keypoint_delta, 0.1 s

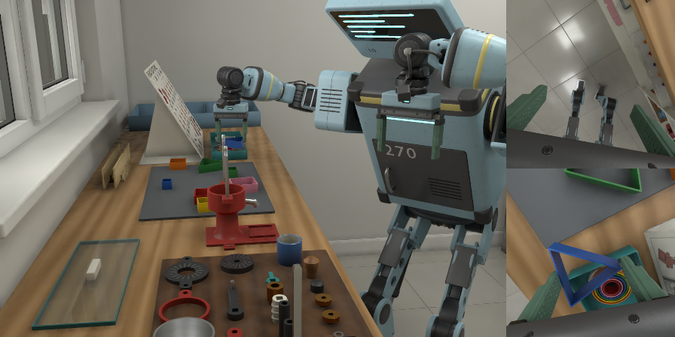R -81 396 1761, -1 100 -1, -99 -1 12, 77. L 326 278 1097, 0 100 0, -78 0 63, 110. Base. Camera 1328, -1 28 96, 100 2 0

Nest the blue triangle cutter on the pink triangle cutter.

R500499553498500510506501495 L500499500500500500500500500 B500500500
